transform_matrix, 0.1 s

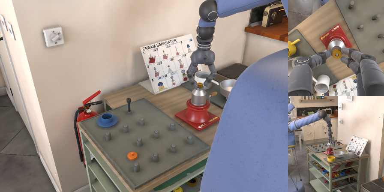R 704 -188 216, 0 0 -100, 40 92 1, 30, tips 0 -27 176, 15 25 178, -15 25 178. Base. Camera -289 521 849, 80 -33 -51, -39 -92 -3
matrix: -0.915 0.403 0.005 0.704 0.403 0.915 0.005 -0.188 -0.002 0.006 -1.000 0.216; gripper: 0.030; thumb: 0.000 -0.027 0.176; index: 0.015 0.025 0.178; middle: -0.015 0.025 0.178
base: 0.000 0.000 0.000

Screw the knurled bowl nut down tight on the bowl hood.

matrix: -1.000 0.012 0.001 0.705 0.012 1.000 0.002 -0.188 -0.001 0.002 -1.000 0.216
